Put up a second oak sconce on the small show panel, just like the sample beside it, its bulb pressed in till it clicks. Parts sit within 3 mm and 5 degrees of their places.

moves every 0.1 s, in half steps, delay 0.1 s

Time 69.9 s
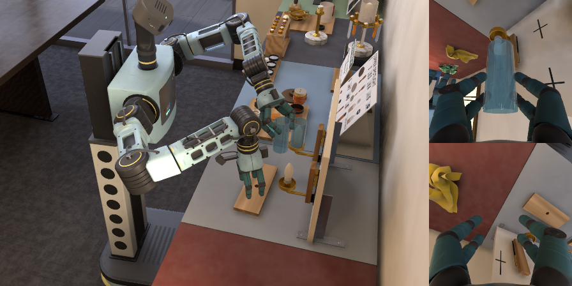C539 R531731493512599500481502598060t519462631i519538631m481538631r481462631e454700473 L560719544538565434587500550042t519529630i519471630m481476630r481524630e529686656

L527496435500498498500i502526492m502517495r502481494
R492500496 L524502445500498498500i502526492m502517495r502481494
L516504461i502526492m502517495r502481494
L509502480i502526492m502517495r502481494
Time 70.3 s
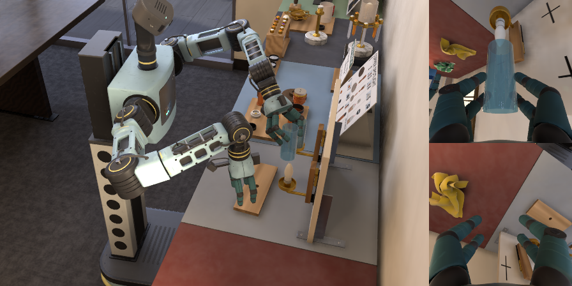C539 R526731488512599499481503598060t519462631i519538631m481538631r481462631e450702472 L565718533539566435586499551042t519529630i519471630m481476630r481524630e528687644

Li502526492m502517495r502481494
Li502526492m502517495r502481494
Li502526492m502517495r502481494
L498498502i502526492m502517495r502481494
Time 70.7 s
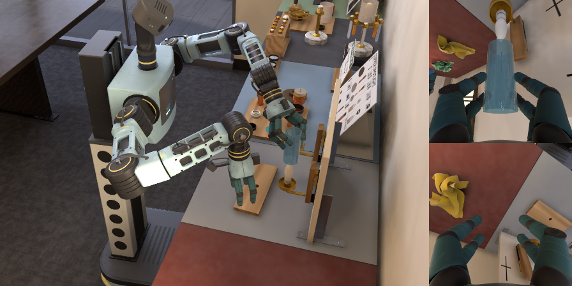C539 R526731488512599499481503598060t519462631i519538631m481538631r481462631e450702472 L566718530539565435586499551042t519529630i519471630m481476630r481524630e528688640

Li502526492m502517495r502481494
Li502526492m502517495r502481494
Li502526492m502517495r502481494
Li502526492m502517495r502481494
Li502526492m502517495r502481494
Li502526492m502517495r502481494
Li502526492m502517495r502481494
R498498504 L498498504i502526492m502517495r502481494
L498498506i502526492m502517495r502481494
Li502526492m502517495r502481494
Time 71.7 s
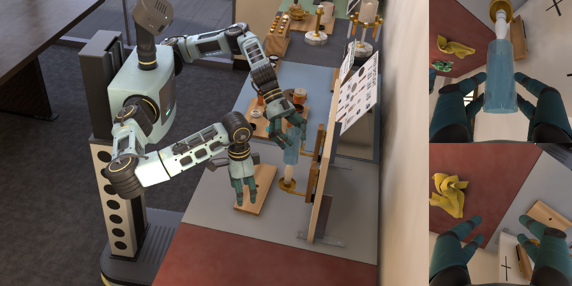C539 R526731488512599499481503598060t519462631i519538631m481538631r481462631e450702472 L566718530540565435586499551042t519529630i519471630m481476630r481524630e528688640

R498496504 Li502526492m502517495r502481494
Li502526492m502517495r502481494
Li502526492m502517495r502481494
Li502526492m502517495r502481494
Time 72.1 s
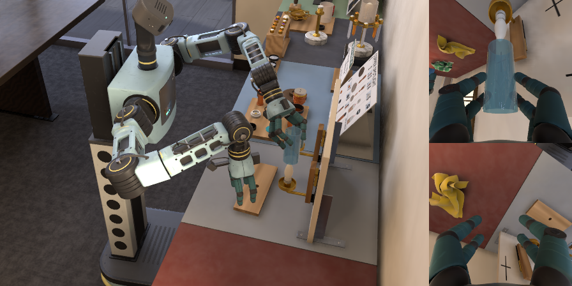C539 R526731488512599499481503598060t519462631i519538631m481538631r481462631e450702472 L566718530540565435586499551042t519529630i519471630m481476630r481524630e528688641

L498500504i502526492m502517495r502481494
L498504504i502526492m502517495r502481494
L498514504i502526492m502517495r502481494
L496532504502500502500i502526492m502517495r502481494
L496550502i502526492m502517495r502481494
L498566502502500502500i502526492m502517495r502481494
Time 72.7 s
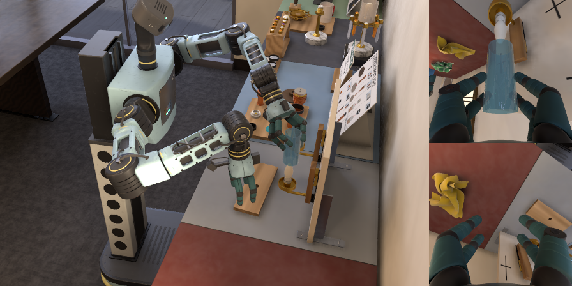C539 R526731488512599499481503598060t519462631i519538631m481538631r481462631e450702472 L566721530539565436586499551042t519529630i519471630m481476630r481524630e528689641

L498576502i502526492m502517495r502481494
L498580504502500500500i502526492m502517495r502481494
L498576504i502526492m502517495r502481494
L498566504i502526492m502517495r502481494
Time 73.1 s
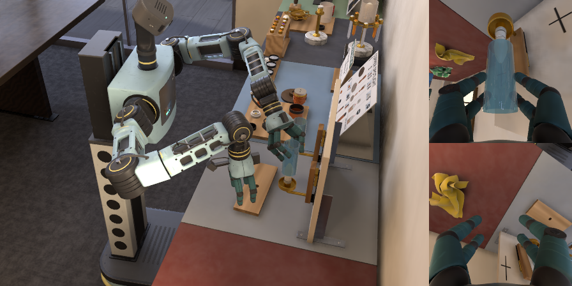C539 R526731488512599499481503598060t519462631i519538631m481538631r481462631e450702472 L566732530539566436586499551042t519529630i519471630m481476630r481524630e530693641

L498554502i502526492m502517495r502481494
L496540502t499484496i502526492m502517495r502481494e502512494
L496530502i502526492m502517495r502481494
L496520504i502526492m502517495r502481494
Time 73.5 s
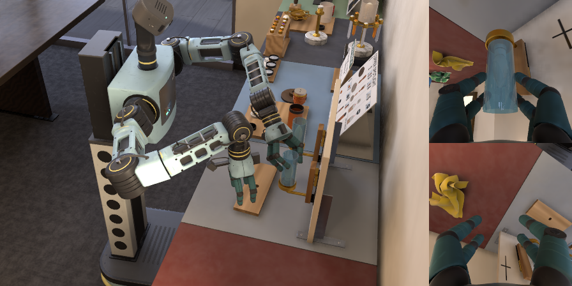C539 R526731488512599499481503598060t519462631i519538631m481538631r481462631e450702472 L566741530539567437586499551042t519529630i519471630m481476630r481524630e530697640

L498512504i502526492m502517495r502481494
Li502526492m502517495r502481494
Li502526491m502517494r502481493
Li502526491m502517494r502481493
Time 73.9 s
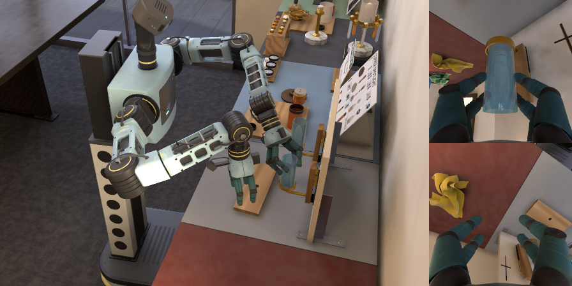C539 R526731488512599499481503598060t519462631i519538631m481538631r481462631e450702472 L566745530539567437586499551042t518529630i519471630m481476630r481524630e531698640

Li502526492m502517495r502481494
Li502526492m502517495r502481494
Li502526492m502517495r502481494
Li502526492m502517495r502481494
Li502526492m502517495r502481494
Li502526491m502517495r502481494
Li502526491m502517495r502481494
L496498504t500492499i501514497m501509498r501490498
L496496506t500499500i500500501m500499500r500501500
L492492510t500502500i500498500m500498500r500502500
L489484517t500504500i500496500m500496500r500504500
L483472527t500510500i500490500m500487500r500514500
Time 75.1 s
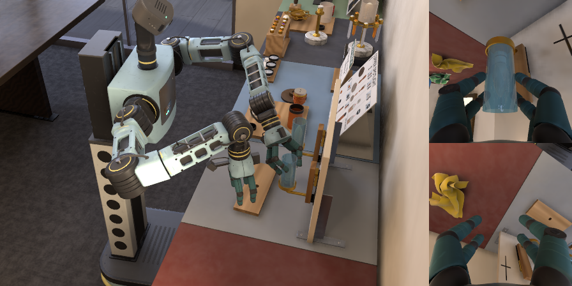C539 R526731488512599499481503598060t519462631i519538631m481538631r481462631e450702472 L566745531539567437586499551046t518530631i519469631m481474631r481525631e531697640

L474460539t500517500i500483500m500480500r500520500
L466450554t500512500i500488500m500484500r500517500
L457444566m500490500r500510500
L451446576
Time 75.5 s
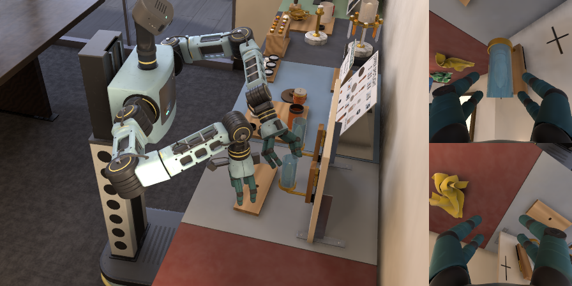C539 R526731488512599499481503598060t519462631i519538631m481538631r481462631e450702472 L563741535539567437586499552069t518543631i519458631m481461631r481539631e531694646

L448456582e489466581
L453468574e487470571
L464480556e490482552
L477490535e493492530
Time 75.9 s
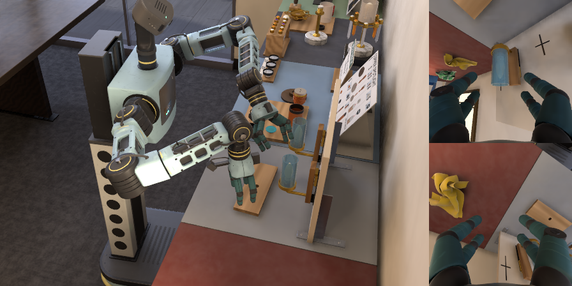C539 R526731488512599499481503598060t519462631i519538631m481538631r481462631e450702472 L555732548540566436586499552076t518546631i519454631m481455631r481545631e530688659

hold
L494498508
hold
hold
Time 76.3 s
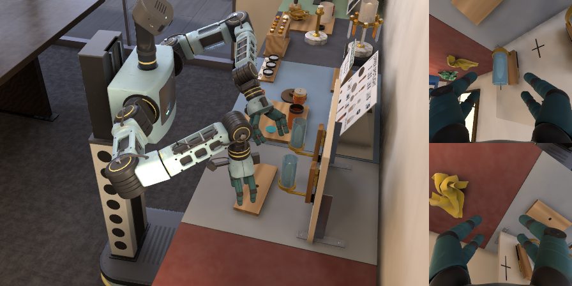C539 R526731488511599499481503598060t519462631i519538631m481538631r481462631e450702472 L553731552539567437586499552076t518546631i519454631m481455631r481545631e529687663

hold
hold
hold
hold
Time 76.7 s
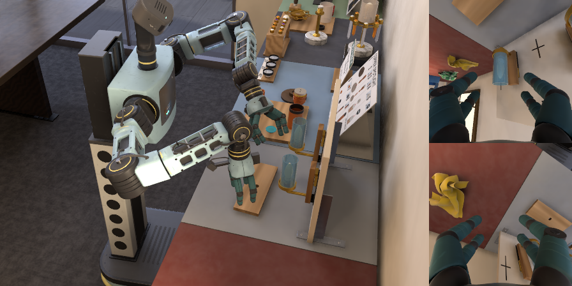C539 R526731488512599499481503598060t519462631i519538631m481538631r481462631e450702472 L553731552539567437586499551076t518546631i519454631m481455631r481545631e529687663

hold
hold
hold
hold
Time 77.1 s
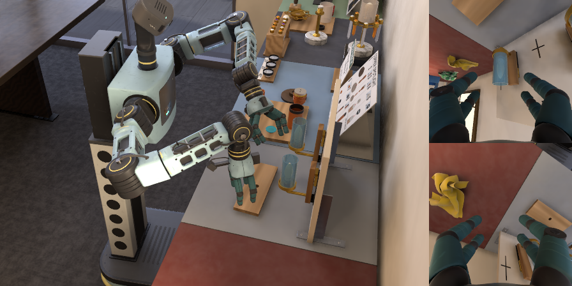C539 R526731488512599499481503598060t519462631i519538631m481538631r481462631e450702472 L553731552539567437586499551076t518546631i519454631m481455631r481545631e529687663

done
